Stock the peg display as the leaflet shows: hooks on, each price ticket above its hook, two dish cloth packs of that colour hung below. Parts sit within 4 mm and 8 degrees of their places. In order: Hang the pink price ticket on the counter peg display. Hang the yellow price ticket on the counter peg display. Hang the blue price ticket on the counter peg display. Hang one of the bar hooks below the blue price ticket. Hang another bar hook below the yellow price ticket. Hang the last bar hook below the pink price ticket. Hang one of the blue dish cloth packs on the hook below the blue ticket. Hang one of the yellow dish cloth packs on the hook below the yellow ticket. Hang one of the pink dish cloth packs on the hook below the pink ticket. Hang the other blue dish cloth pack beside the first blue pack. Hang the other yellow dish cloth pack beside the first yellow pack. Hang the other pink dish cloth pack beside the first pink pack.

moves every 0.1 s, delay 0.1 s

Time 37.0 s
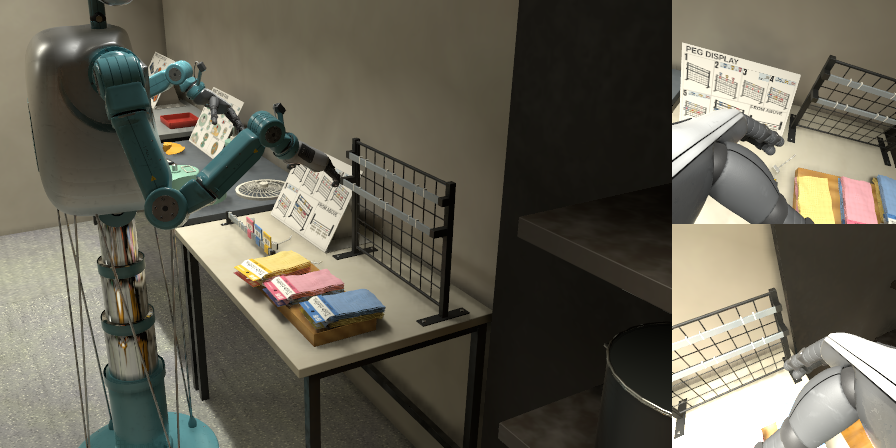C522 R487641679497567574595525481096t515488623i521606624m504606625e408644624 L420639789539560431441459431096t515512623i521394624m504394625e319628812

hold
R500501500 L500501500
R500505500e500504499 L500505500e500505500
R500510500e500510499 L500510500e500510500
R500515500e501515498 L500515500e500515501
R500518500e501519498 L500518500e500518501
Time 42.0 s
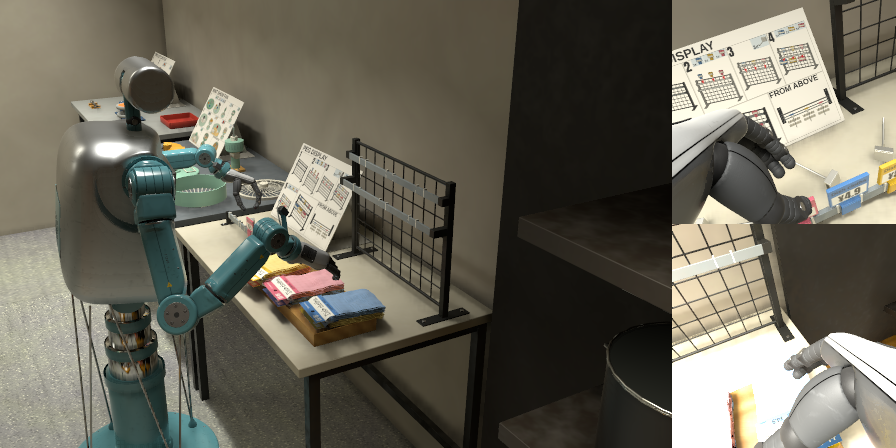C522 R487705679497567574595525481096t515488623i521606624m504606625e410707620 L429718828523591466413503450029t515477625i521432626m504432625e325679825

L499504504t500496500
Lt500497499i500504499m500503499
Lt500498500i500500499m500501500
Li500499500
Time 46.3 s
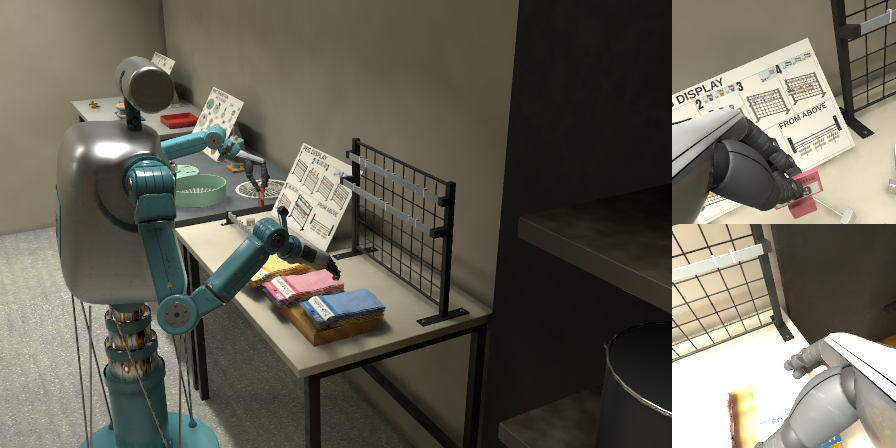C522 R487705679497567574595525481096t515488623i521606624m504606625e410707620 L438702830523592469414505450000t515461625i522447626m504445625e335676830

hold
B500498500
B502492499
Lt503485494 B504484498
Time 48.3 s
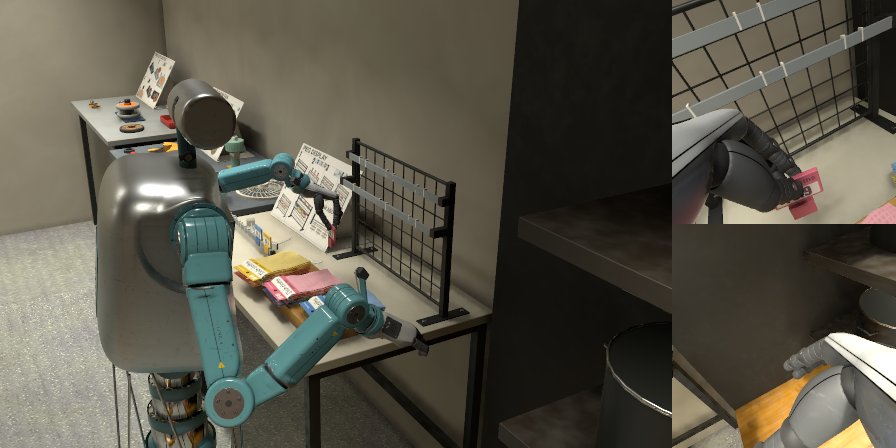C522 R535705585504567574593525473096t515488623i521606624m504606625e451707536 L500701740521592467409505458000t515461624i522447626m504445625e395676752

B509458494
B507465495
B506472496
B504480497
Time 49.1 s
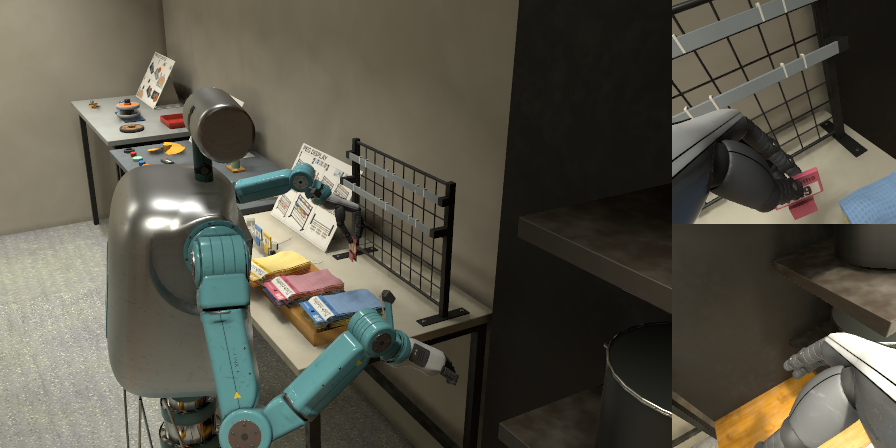C522 R544705562506567574592525471096t515488623i521606624m504606625e461707513 L513702718520592467409505460000t515461624i522447626m504445625e410676730

hold
hold
hold
L512480499500499500500
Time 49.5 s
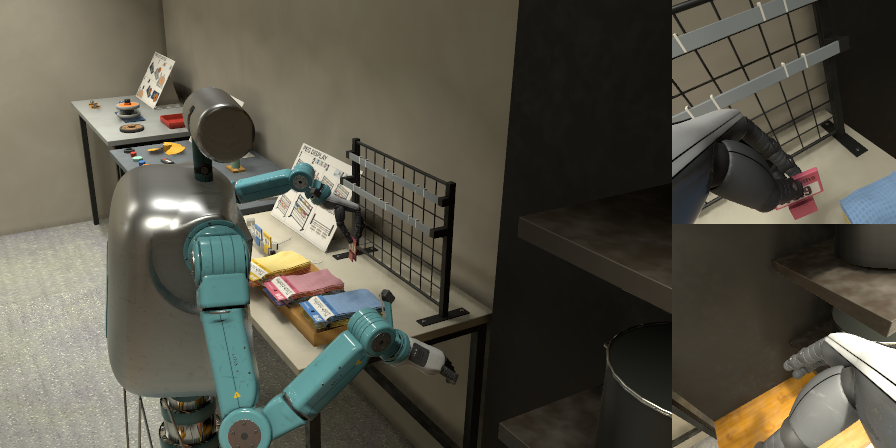C522 R544705562506567574592525471096t515488623i521606624m504606625e461707513 L513702718520592467409505460000t515461624i522447626m504445625e410676730

L525461497
L532452495500498500500
L531452495500498500500
L530451496500498500500
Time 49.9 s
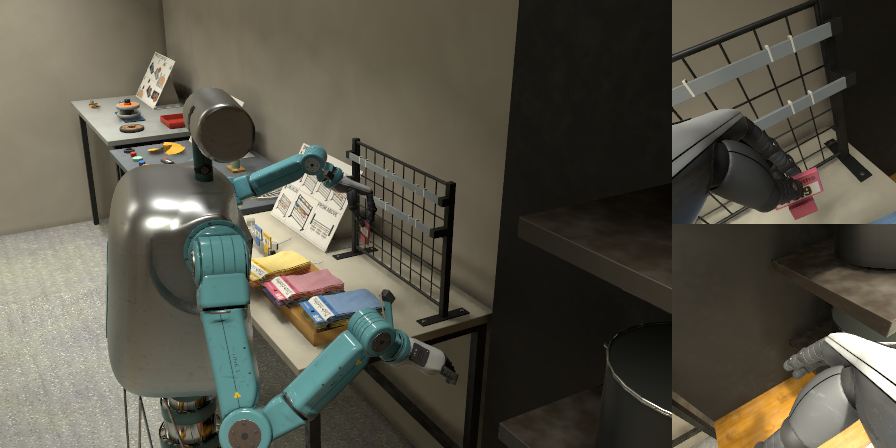C522 R544705562506567574592525470096t515488623i521606624m504606625e461707513 L523686717521592467409505458000t515461624i522447626m504445625e422674731

L530451496500498500500
L531452495500498499500
L531452495500498499500
L531452496500498500500
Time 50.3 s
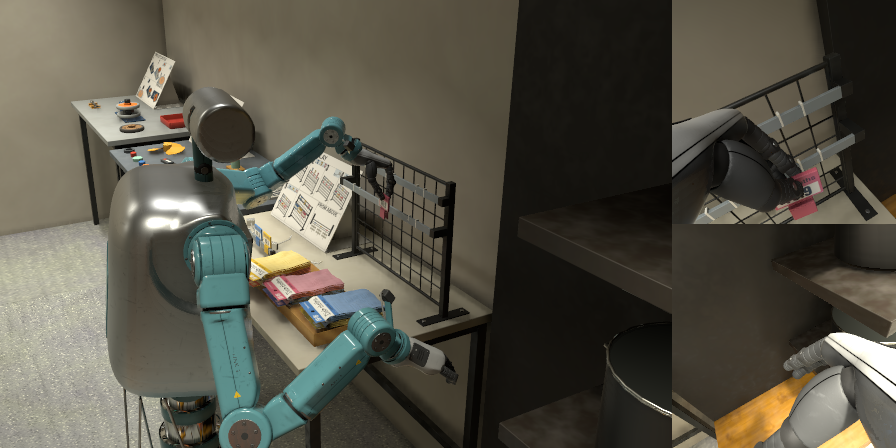C522 R544705562506567574592525470096t515488623i521606624m504606625e461707513 L536666715522592467411505455000t515461624i522447626m504445625e443668728

L531452496500498500500
L531454497500498499500
L532460499500498499500
L532480504501498499500t502485495i498512495m501505498
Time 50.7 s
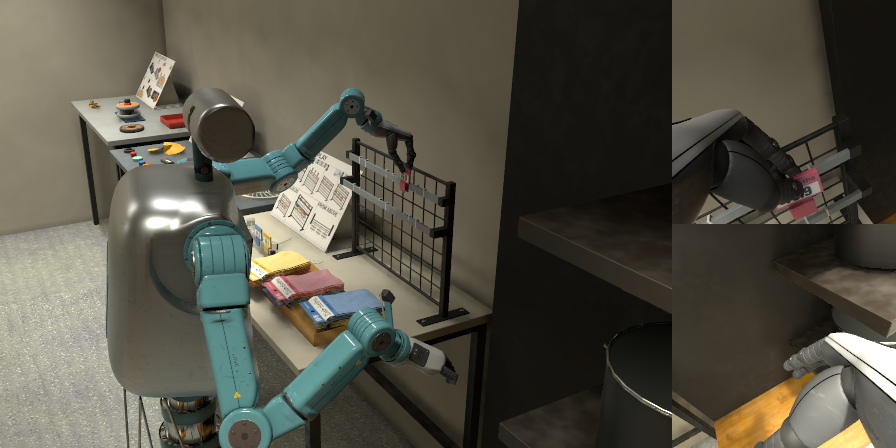C522 R544705562506567574592525470096t515488623i521606624m504606625e461707513 L549646714522592467412504453000t515461624i522447626m504445625e461654722

L529499509
L518507508
hold
hold
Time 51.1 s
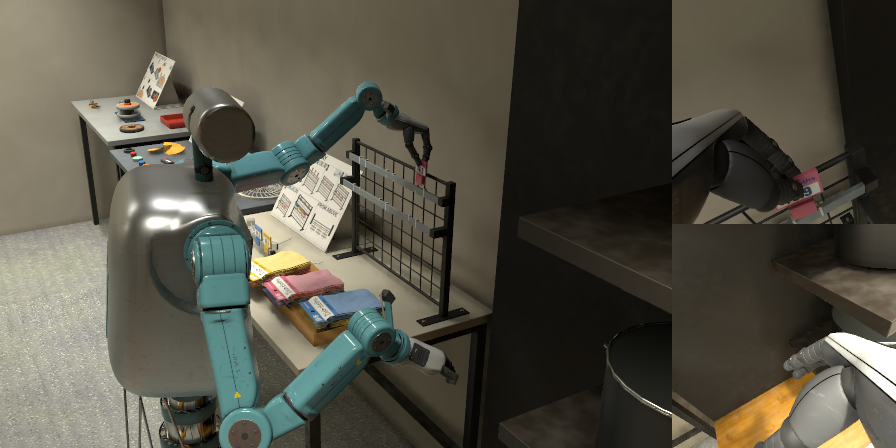C522 R544705562506567574592525471096t515488623i521606624m504606625e461707513 L559644716523592468412505452000t515462625i521448626m505445625e469646716

hold
L500501501
hold
hold
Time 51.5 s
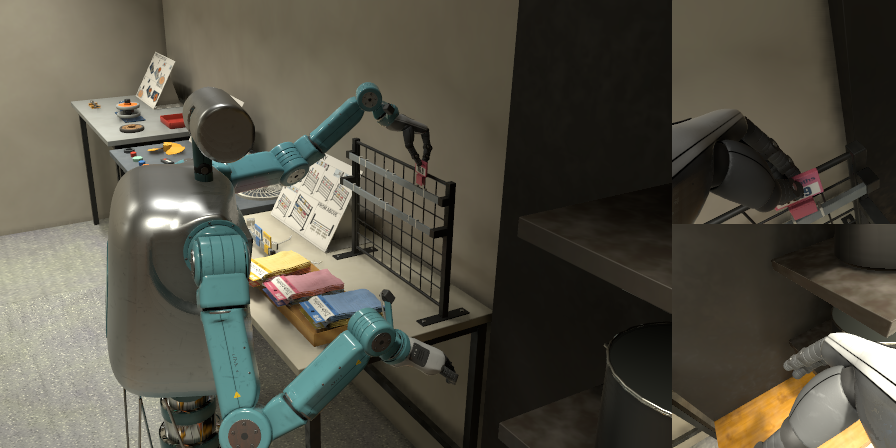C522 R544705562506567574592525471096t515488623i521606624m504606625e461707513 L559645717523592468413505452000t515462625i521448626m505445625e469647716

L500500501
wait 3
L500500500500498501500
L500501499499495501500
L500502498499494500500
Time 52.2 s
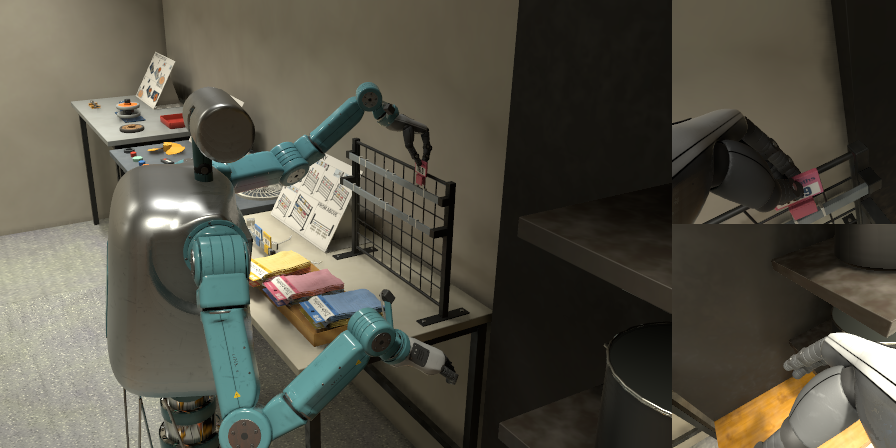C522 R544705562506567574592525471096t515488623i521606624m504606625e461707513 L559645717523592468413505450000t515462625i521448626m505445625e469647716

L500502499500495500500
L500503500500497500500
L500503500
L500505500
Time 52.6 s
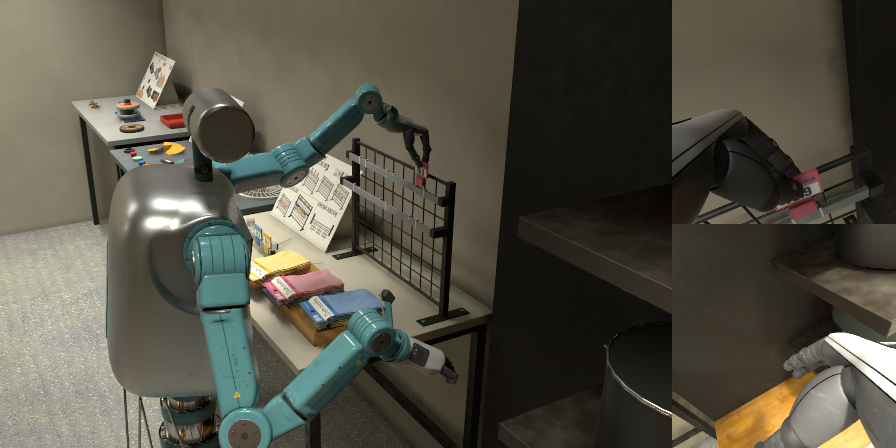C522 R544705562506567574592525471096t515488623i521606624m504606625e461707513 L559646716525592469417505445000t515462625i521448626m505445625e469648716

L500505500t504485495i499510496m500504498
L500506500
L500505500501500499500
L500504500
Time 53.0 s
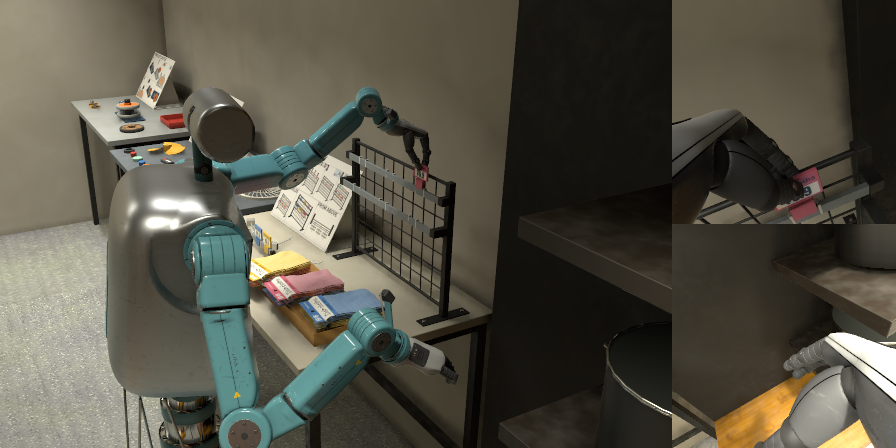C522 R544705562506567574592525471096t515488623i521606624m504606625e461707513 L559648717526592469417505445000t515462625i520447626m505446625e469649716

hold
hold
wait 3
L500499499
hold
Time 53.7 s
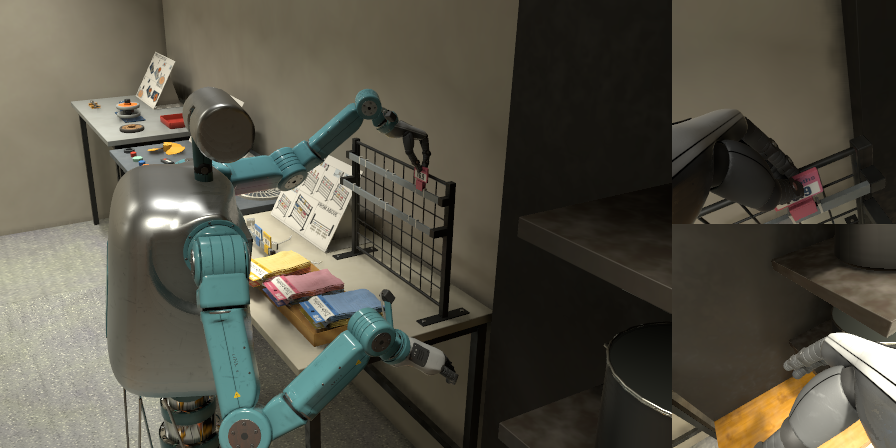C522 R544705562506567574592525471096t515488623i521606624m504606625e461707513 L559649717526592470417506445000t515462625i520447626m505446625e468650717

hold
hold
L499504499t503481493i500513494m500505497
L499509499t503480492i500514494
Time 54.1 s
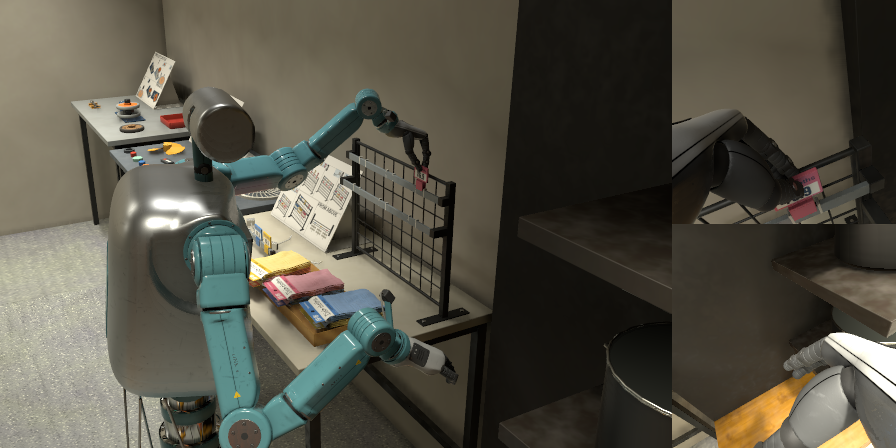C522 R544705562506567574592525471096t515488623i521606624m504606625e461707513 L559649716526592470417506445000t515462625i520447626m505446625e468650717

L499511500500500499500
L499511500t502485495i499510496m500504498
L500507500t501495499i499503499m500502500
L500503500t500501500i499500500m500499500
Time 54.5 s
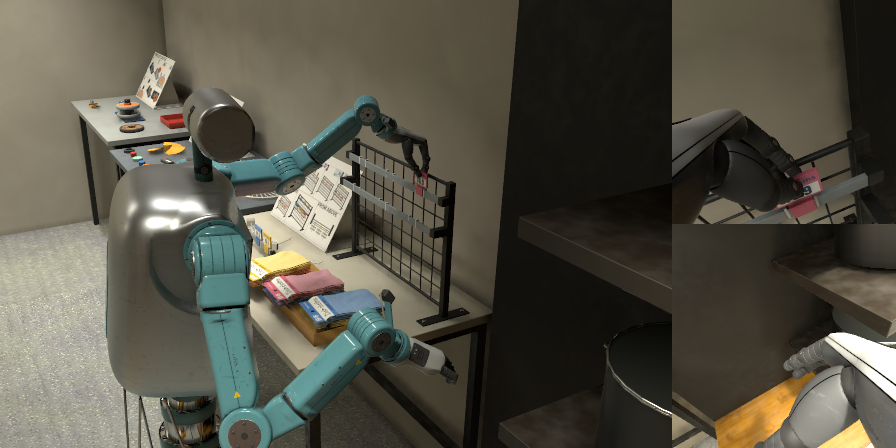C522 R544705562506567574592525471096t515488623i521606624m504606625e461707513 L559653716527592470417507445000t515461625i522447626m504445625e467654717

Lt500501500i499499500
Lt500502500i499498500m500498500
Lt500502500i500497500m500498500
Lt500505500i500493500m500495500
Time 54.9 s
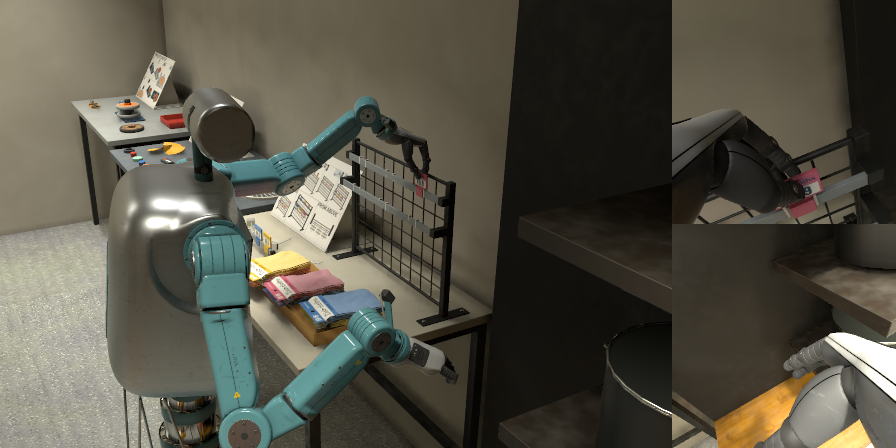C522 R544705562506567574592525471096t515488623i521606624m504606625e461707513 L559653716527592470417507445005t515464625i521445626m504443625e466654717

Lt500504499i500494499
Lt500502499m500498500
Lm500499500
hold
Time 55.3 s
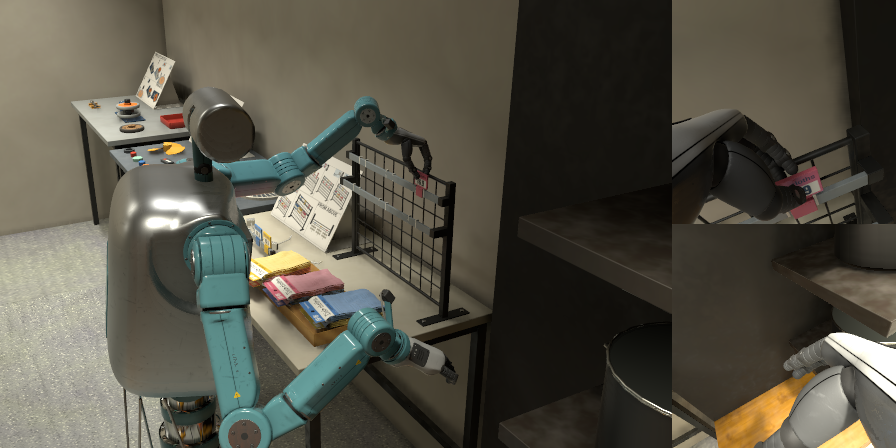C522 R544705562506567574592525471096t515488623i521606624m504606625e461707513 L559653716527592470417507445013t515467624i521439625m504439625e466654717

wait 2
L500488500
L497476500t500504500i500497500m500496500
L485472496501500500500t500505500i500496500
L471477495
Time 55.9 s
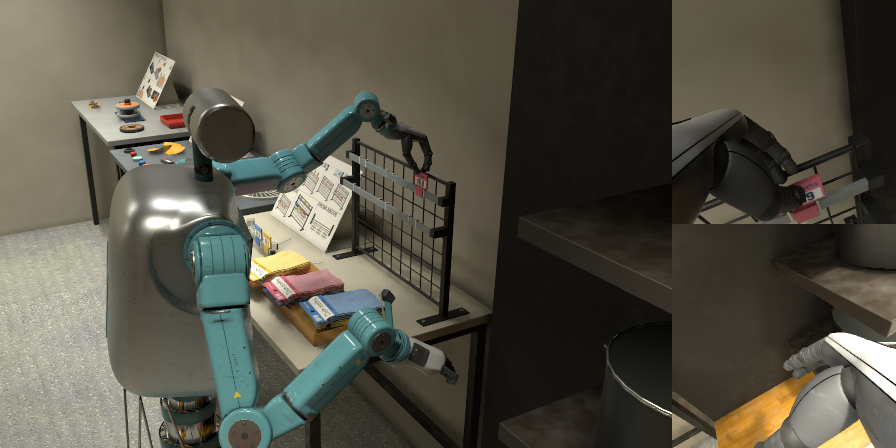C522 R544705562506567574592525471096t515488623i521606624m504606625e461707513 L558648716527592470417507445014t515468624i521438625m504438625e467651717

L463495507502500501500
L461515521503500502500
L461526528504500503500e461517524
L462527529504500503500e458514522
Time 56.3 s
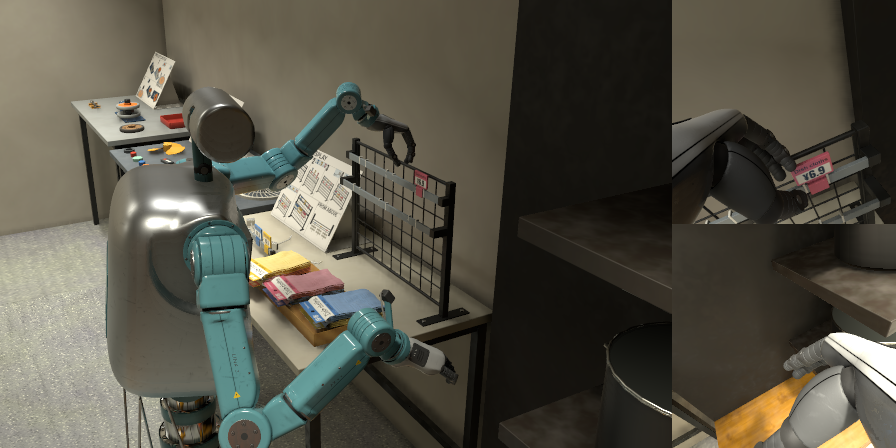C522 R544705562506567574592525471096t515488623i521606624m504606625e461707513 L544646719526593473417508445022t515472624i521435625m504435625e459654724

L462527529505501504500
L463527529506501504500
L463527529506500505500
L463527529507500505500
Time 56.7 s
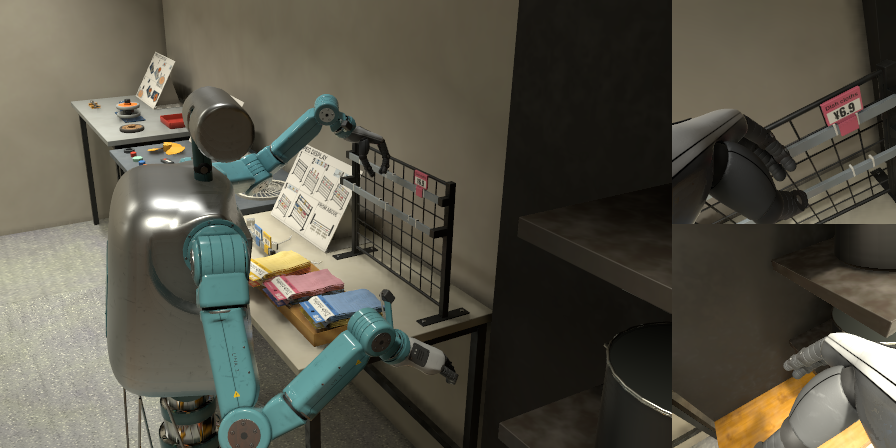C522 R544705562506567574592525471096t515488623i521606624m504606625e461707513 L528657731522596480416508446022t515472624i521435625m504435625e441659732

L463527528508501505500
L463527528508501506500
L463527529509500506500
L463527529510500506500e448470505
